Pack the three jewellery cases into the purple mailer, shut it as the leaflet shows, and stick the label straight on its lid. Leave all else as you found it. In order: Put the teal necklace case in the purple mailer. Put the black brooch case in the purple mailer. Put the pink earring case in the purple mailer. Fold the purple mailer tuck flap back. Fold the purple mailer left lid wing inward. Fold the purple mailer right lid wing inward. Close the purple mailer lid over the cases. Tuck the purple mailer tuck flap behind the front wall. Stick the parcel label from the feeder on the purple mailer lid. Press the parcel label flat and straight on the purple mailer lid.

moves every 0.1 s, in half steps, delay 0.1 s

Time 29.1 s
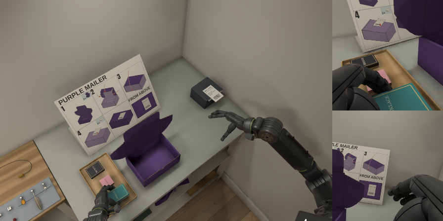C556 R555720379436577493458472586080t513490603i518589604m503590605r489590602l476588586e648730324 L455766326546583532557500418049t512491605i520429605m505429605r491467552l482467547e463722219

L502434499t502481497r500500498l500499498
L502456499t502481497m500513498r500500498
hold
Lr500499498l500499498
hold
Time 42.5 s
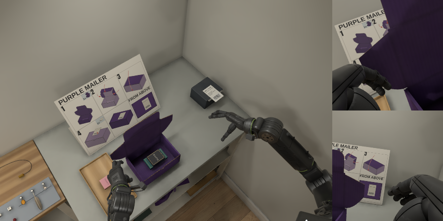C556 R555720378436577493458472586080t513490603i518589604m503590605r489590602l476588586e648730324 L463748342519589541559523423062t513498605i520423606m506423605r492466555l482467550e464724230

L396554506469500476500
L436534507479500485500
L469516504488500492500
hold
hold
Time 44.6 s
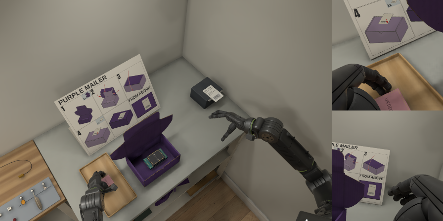C556 R555720379436577493458472586080t513490603i518589604m503590605r489590602l476588586e648730324 L444771341532591525561500421060t513497605i520424606m506423605r492466555l482467550e464721239

Lt500489500i500511500m499512501
Lt500499500i500503500m499505501
Lt500495500i499501500m500502500
Lt501488498i499504499m499505498r500500498l500500498
Lt501481497i499508499m499507498l501500498
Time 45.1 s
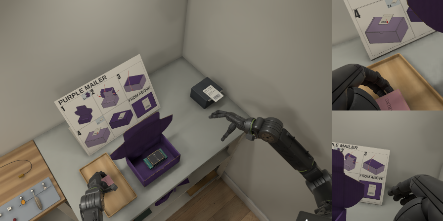C556 R555720379436577493458472586080t513490603i518589604m503590605r489590602l476588586e648730324 L444771341532591525561500421044t513488605i520432606m506432605r492466555l482467550e464721239

L501498497t501484497m499508499r500500497
L501484497t501483497i499511499m499510499l501499498
L502466495r500500498
L508442488m500510498r500500498l500500498
L516428480r500500498l500500498
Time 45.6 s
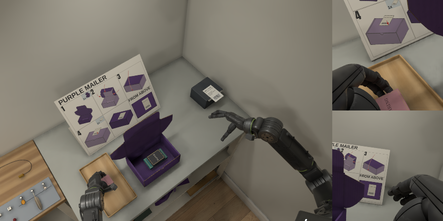C556 R555720379436577493458472586080t513490603i518589604m503590605r489590602l476588586e648730324 L444768341532591525561500421041t513486605i519433605m505433605r492466552l482466546e463721239

L519428477
L519438477t501482496r500500498l500500498
L513458484
L508476488
L504490494t501485497i500509499m500508498r500499498l500499499
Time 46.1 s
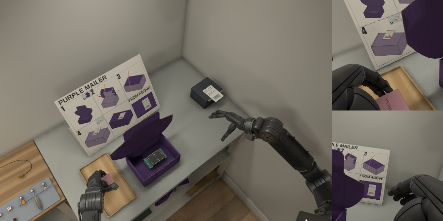C556 R555720379436577493458472586080t513490603i518589604m503590605r489590602l476588586e648730324 L447757337532591525562500421041t513486604i519433605m505433605r492466549l482466544e460717233

Lt501488498i500507499m500506499
hold
Lr500499499
L504496498503500501500t501484497i499508499m499508498
L519480494509500507500t501482497i499509499m499509498
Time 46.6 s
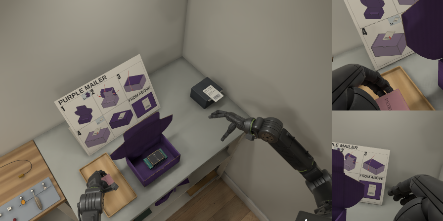C556 R555720379436577493458472586080t513490603i518589604m503590605r489590602l476588586e648730324 L447756337532591525561500421041t512487604i520433605m506433605r492465547l482465543e460717233

L541462489519500514500
L575442497526500522500
L605434513531500522500
L625448546525500518500e532542530
L634468577
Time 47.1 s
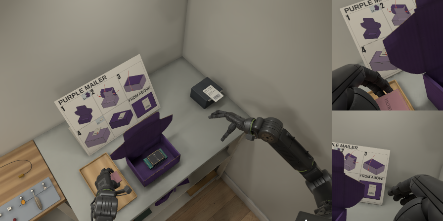C556 R555720378436577493458472586080t513490603i518589604m503590605r489590602l476588586e648730324 L458748338522590537561517422041t512487604i520433605m505433605r492464547l482465543e461719228

L635484600
R498500501t500502501i500498501m500497500r500497500l500498501 L634494609
R480492504502500499500t500508501i500492501m500492500r500492500l500494503 L632498610500500500500
R457484507t500511501i500488501m500488500r500488500l500492504 L627508603497500497500
R430476514504498498500t500512500i500488500m500488500r500488500 L602534583486500488500e568508606
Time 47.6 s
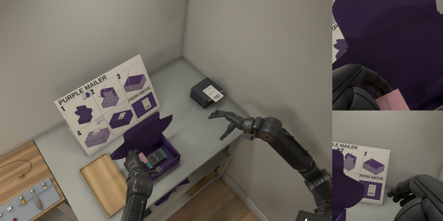C556 R554720379436577494458472586077t513494604i518584606m503585605r490585602l476584588e648730325 L483746357520589540560521423041t512487604i520433605m505433605r492464547l482465543e472728246

R411474520504498498500t500512500i500489500m500488500r500488500l501494503 L570564560475500480500
R397470523504498498500t500512500i500489500m500488500r500488500l501491502 L538576534471500477500
R393468523504500500500t500514500i500488500m500488500r500488500l500487502 L518572516475500480500
R391468524506500500500t500513500i500488500m500488500r500488500l500486501 L506556504484500487500
R390468522t500511500i500488500m500488500r500488500l500488500 L502544499t501486498i500507499m500507499
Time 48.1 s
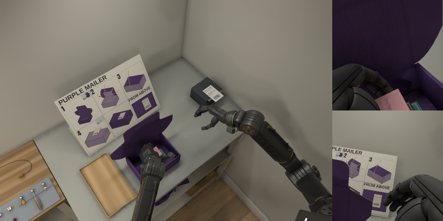C556 R536715384437577494456471585039t513513605i518565605m503566605r490566602l477569592e631729333 L495757368530591527562503421041t512487604i520433605m505433605r492464547l482465543e482729262

R391466519506498498500t500509500i500494500m500490500r500495500l500489500 L501528497t500495500i500502500m500502500
R390462517506498493500t500503500i500494500m500495500r500495500l500496500 L500512496500500500500t500501500i500499500m500499500
R391458513507498491500t500503500m500497500r500496500l500496500 L500480496509500505500t500501500i500498500m500499500
R392454510505500487500t500502499i500497499 L500448494516500513500t500501500i500498500m500498500
R393448503506500484500t501512497i500493498m500496499 L495416487525498520500t500502500i500498500m500498500
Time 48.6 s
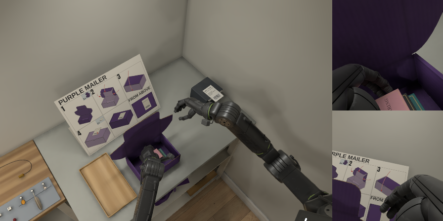C556 R515709388440580496454470584019t513523605i518555606m503555605r490555602l477558592e611724340 L495761367531591527562502421045t512489605i520432605m505432605r492464547l482465543e483730263

R398444499505500481500t500501500i500499500m500499500e397418529 L483400475531496524500t500506500i500495500m500494500r500500501l500500501
R409446494505500481500t501507498i500496499m500498499l500499500e417412530 L453410444533492521500t500508500i500493500m500493500r500502503l500501503
R424454495504500483500t499496501i500503501m500501500e438414528 L418432413528488516500m500495500r500501505
R450468495e460438519 L393456388524484512500i500497500r500501503l501501505e436498373
R475480497502502495500 L380468377521480509500r500500502e437488359
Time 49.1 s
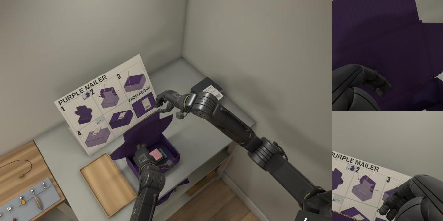C556 R497700388450586498450473583011t513528603i518551605m503553605r490554602l477556592e593709346 L487745359517588545563525427059t512496605i520424605m505425605r492466551l482466546e478731253

R492490497t500498501 L380468379518476501500r500500502l500501503e445478363
L389462390514472492500
L421448429507468471500r500500502l500500501
L453438470503468449500r500500502
L478434498501474430500
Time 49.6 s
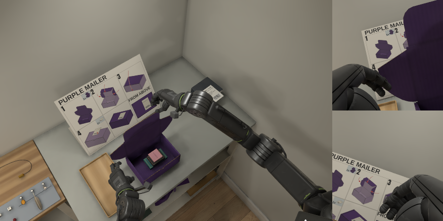C556 R495698387451587499451473583015t513525604i518553605m503553605r490554602l477556592e590705347 L466737339513582556576528442060t512497605i520424605m505425605r492466554l482467549e468728229

L489440511502484421500r500500502
L493450509509496418500
L495462504518506419500
L495474498531510424500
L496482495542506429500
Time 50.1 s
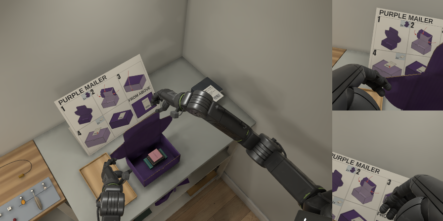C556 R495698388451587499451473583015t513525604i518553605m503553605r490554602l477556592e590705347 L465727341548563561584487447060t512497605i520424605m505425605r492466556l482467550e467726232

L498490494552494437500
L500494496558482446500
L503496497551474457500
L505498496542472470500
L506498498527478480500
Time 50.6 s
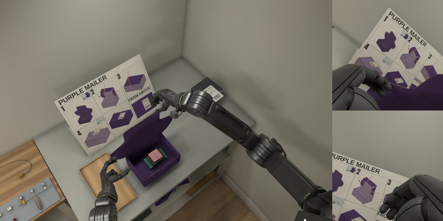C556 R495698387451587499451473583015t513525604i518553605m503553605r490554602l477556592e590705347 L464724341560518578580475445060t512497605i520424605m505425605r492466556l482467550e475734225

L504500498
hold
hold
hold
hold
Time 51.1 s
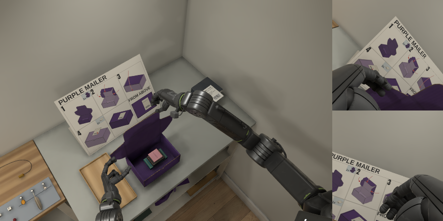C556 R495698387451587499451473583015t513525604i518553605m503553605r490554602l477556592e590705347 L464724341554507584582474449060t512497605i520424605m505425605r492466556l482467550e482740224

R497514493e505500502
R493530488e510502502
R488544486e508508499
R487550484
R487548484
R488542486t500503500i500497500m500498500r500497500l500497500
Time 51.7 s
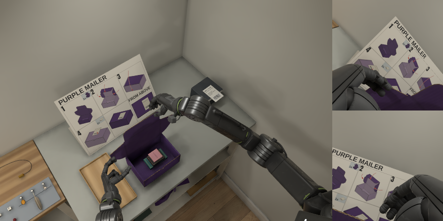C556 R493704386451587499451473583015t513525605i518553605m503553605r490554602l477556592e592706347 L464724341554507584582474449060t512497605i520424605m505425605r492466556l482467550e482740224

R492528490t500505500i500495500m500496500r500495500l500494500
Rt500505500i500495500m500496500r500495500
Rt500505500i500495500m500496500r500494500l500494500
R501500497t500505500i500495500m500496500r500494500l500494500
Rt500505500i500494500m500496500r500494500l500494500
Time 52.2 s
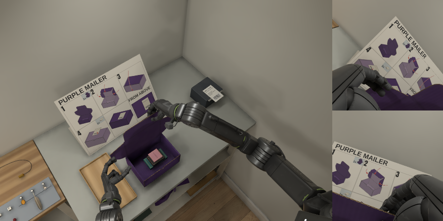C556 R491710384451587499451473583006t513530605i518548605m503549605r490548602l477550592e591709345 L464724341554507584582474449060t512497605i520424605m505425605r492466556l482467550e482740224

Rt500502500i500495500m500495500l500499500
Rt500500499m500495500r500499499
Rt501508497i500496498m500499499r500498499l501497499
Rt502521492i499490496m500498498r501497498l501497499
Rt504532484i498485492m500495496r501496498
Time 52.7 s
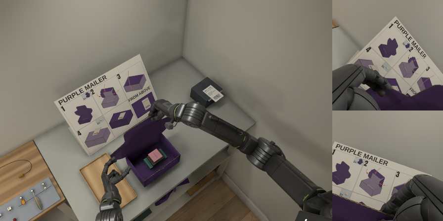C556 R491710384451587499451473583000t512531605i518543606m503543605r489544602l476547592e591709345 L464724341554507584582474449060t512497605i520424605m505425605r492466556l482467550e482740224

Rt505534481i498483491m501493496r501495498l501497499
R506498498503500501500t504532482i498481490r500496498
R510500492512500508500t504530483i497480490
R516502482522500517500i498479489m500493496
R522506474532500526500r501497499
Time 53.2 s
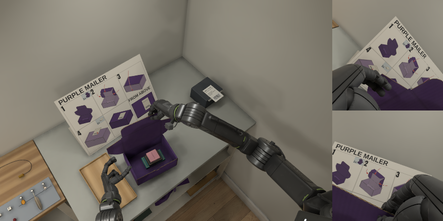C556 R491710384451587500451472582000t513535604i517544606m504544604r489542601l477543591e592709345 L464724341554507584582474449060t512497605i520424605m505425605r492466556l482467550e482740224

R526508468538500530500
R529512464544498534500 L504498498
R530518464547496535500
R530524462551492535500
R530530462553490534500
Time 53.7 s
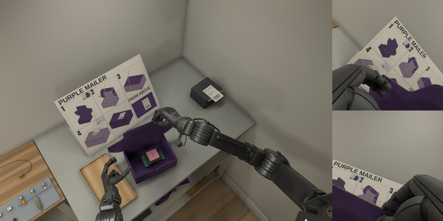C556 R495711379435573520458444572000t514536604i517545606m504543604r490542601l477543591e602722340 L464724341554507584582474449060t512497605i520424605m505425605r492466556l482467550e482740224

R529538464556488531500
R527544467560488529500t502528484i498477488
R523554473563488526500
R517562478566490523500
R512568486566494518500
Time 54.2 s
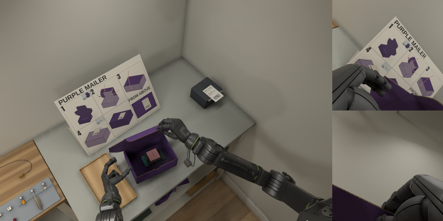C556 R500715373419546537470414542000t514536604i518545606m504544604r490542602l477543591e610738324 L465724341554507584582474449060t512497605i520424605m505425605r492466556l482467550e482740225

R507572491565496516500
R504570494558500515500
R503558497547502515500t501522489i498483492m500495498r500497499e430510436
R502528499518502508500t500508497i499494498m500498499r500499500e471502477
R502494504487502499500t501501500i500501500m500501500r500500499l500501500e512500514
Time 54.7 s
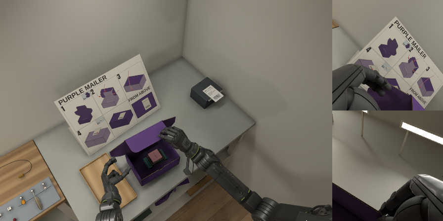C556 R501726371414518548481402501000t513535604i518544606m504544604r490543602l477543591e598747302 L464724341554507584582474449060t512497605i520424605m505425605r492466556l482467550e482740225

R499464509459500489500t501500500i501502500m500501500r500501499l500502500
R496444510441500483500t501500499i500503500m500502500r500502499l500503500
R491438515433504480500t500499499i500503500m500502500r500502500l500503500
R492438516433506478500t500495499i500508500m500506500r501507500l500507500
R512444508447506481500t499492500i500508499m500509500r500508500
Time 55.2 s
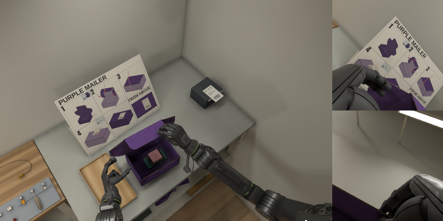C556 R500720373416532543476406522001t514533604i518548606m504547604r489546602l477546591e605745313 L465724341554507584582474449060t512497605i520424605m505425605r492466556l482467550e482740225

R534448494462506486500i500506500m500508501r500507500l500507500
R552456485469508498500i500502500m500503501l499506501
R555464481466516512500
R551478487456524525500r500501500
R542490496444532532500l500501500e466546429
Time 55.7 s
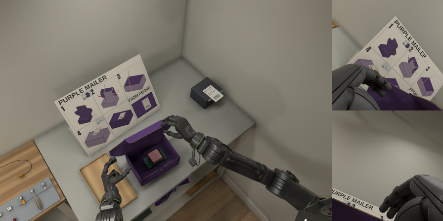C556 R505711373420549535472419551016t513525604i518555606m504555605r489554602l477555592e614737327 L465724341554507584582474449060t512497605i520424605m505425605r492466556l482467550e482740224

R536500504433536532500e460536441
R534504510425536529500e465516469
R537508515420532522500e471502493
R538512519417524519500e481490512
R538520523414512518500e494486522
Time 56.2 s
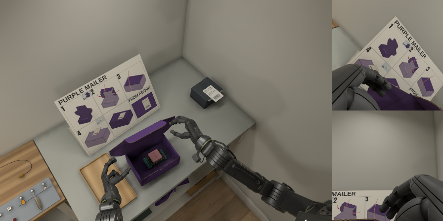C556 R512711373418549531499446584016t513525604i518554606m504554605r489555602l477556592e609742318 L464724341554507584582474449060t512497605i520424605m505425605r492466556l482467550e482740225

R539524525415498520500
R540534529420486527500
R540540529427476537500
R542546528438472549500
R540548524446470559500
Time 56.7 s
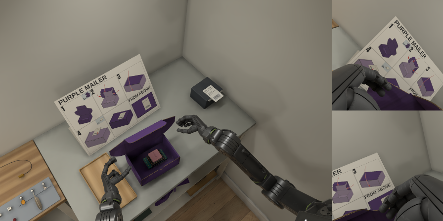C556 R519716377411546502502499600016t513525604i518554606m504554605r489555602l477556592e611740322 L464724341554507584582474449060t512497605i520424605m505425605r492466556l482467550e482740225

R534542520459476558500
R529534518469484552500
R520522511482492536500
hold
hold
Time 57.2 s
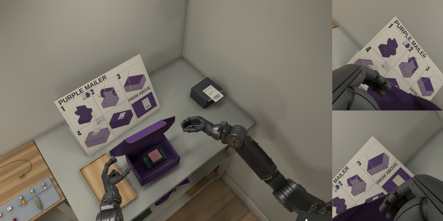C556 R524723381403511479482524595016t513525604i518554606m504554605r489555602l477556592e621742319 L465724341554507584582474449060t512497605i520424605m505425605r492466556l482467550e482740224

R504500498499500503500
hold
R502500499
hold
Lt501500500
Lt514494501i501492499m500496500r500500501
Lt538472495i501478494m500486500r499500514l500501505
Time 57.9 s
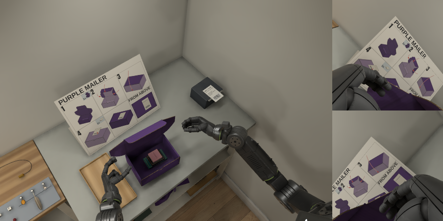C556 R525724381403507478481525595016t513525604i518554606m504554605r489555602l477556592e622742318 L465724341554507584582474449060t512497605i520424605m505425605r492466556l482467550e482740225

Lt547451481i502470488m499466495r497478540l497494525
Lt533436466i502467480m499459487r494435539l489466537
Lt501438462i501476483m499466485r494417515l483435520
Lt488459473m499482488r496434491l484439501
Lt486479486i500494493m499491492l495459485
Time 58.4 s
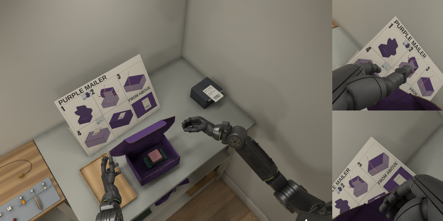C556 R525724381403507478481525595016t513525604i518554606m504554605r489555602l477556592e622742318 L465724341554507584582474449038t563434576i522386588m504382596r487412601l471439588e482740225

Lt491493496m500494494r500492493l499486489
Lt495497499r500495494l501494494
Rt512503500i500511501m500505502r500501500
Rt532518494i502534497m499524504r499511503l499504500 Lm500499499
Rt541534481i503553486m499551497r498531501l496513499
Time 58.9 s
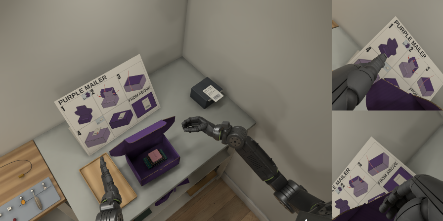C556 R525724381403507478481525595017t515525604i518556606m504555605r489555602l477556592e622742318 L465724341554507584582474449024t547413562i522382584m504371586r485380583l466397572e482740225

Rt532546468i504553477m500561485r497553490l492532492 Lt501500500
Rt505549462i502531482m501547481r497550482l491537485
Rt492534472i501513489l493530484
Rt490517487i500504496m500509493r499513490l498515489 Lt498499500
Rt493505497i500505495m500507493r500508493l500507494 Lt497499500
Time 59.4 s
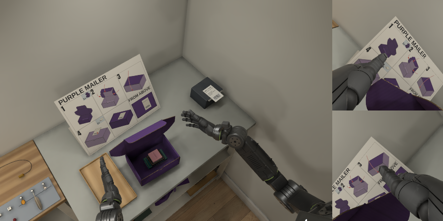C556 R525724381403507478481525595024t554582565i522616587m504622592r486613590l467594580e622742318 L465724341554507584582474449024t548413562i522382584m504371585r485379582l466397571e482740225

R498498501t497501500m500505495r500505495l500505495 L501498502
R484500518500498500500r500504496 L490500524501504502500t499500500
R466502538500494500500r500502498 L479502550501510502500t501500500
R445506560501492502500 L466506581501516502500
R430508577501490502500 L458508602501518502500
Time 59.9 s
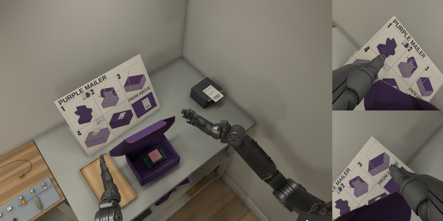C556 R523724383403507477480525595025t547587562i522621582m504629586r485621582l467603572e620741320 L464724344556507583581475448024t546412562i522382584m504371585r485379582l466397571e480739227

R422508584503490501500 L455510610501520502500
R424508579503492501500 L460508607501518502500
R432504545 L487502583501514502500
R445502508502498499500 L515500557501508502500
R465500478 L535498522
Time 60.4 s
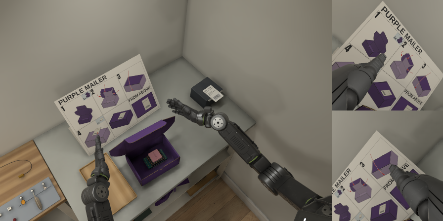C556 R508726397405506470473524593025t547587562i522621582m504629586r485622582l467603572e605732332 L456726364566507575574475437024t547413562i522382584m504371585r485379582l466397571e474730247

R485498463502502499500 L540498498501498502500
R500498459500506500500 L537498480500496500500
R508498458500508500500 L537500474500492500500
R510500450500516500500 L542500470500484500500
R506500441500524500500e509546442 L553500471500476500500
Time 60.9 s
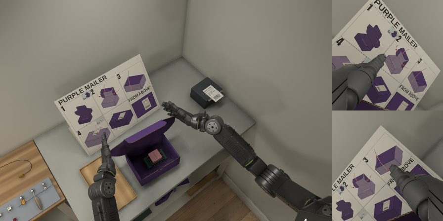C556 R504726392404507472475524594025t547587562i522621582m504629586r485622582l467603572e604734329 L462726365566507575574476438024t547413562i522382584m504371585r485379582l466397571e476732247

R495500431498534501500e487552421 L568498476502466499500
R482498425499540503500e462552403 L576496486502460499500l500501501e620572502
R470496432499538503500e446540406 L575496497501462497500e622562519
R464496444500530504500e444526422 L566498507501468497500e601542523
R464498454502520506500l499499501e454516441 L555500512504480500500e568524517
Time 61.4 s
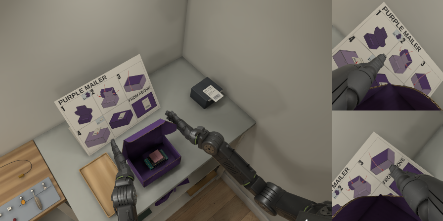C556 R503726380401508493495524597025t547587562i522621582m504629586r485622582l467604571e602743314 L474726361549508587586476454024t547413562i522382584m504371586r485379582l466397571e491743244

R470502458505510507500 L550502510508488503500e549516508
R481506458515504511500 L545508499516496508500l501500500
R494514459521500515500l500499501 L540514486525498513500
R505520459529500518500 L534520477531500517500
R512524460531500522500 L532524474532500519500l500501502
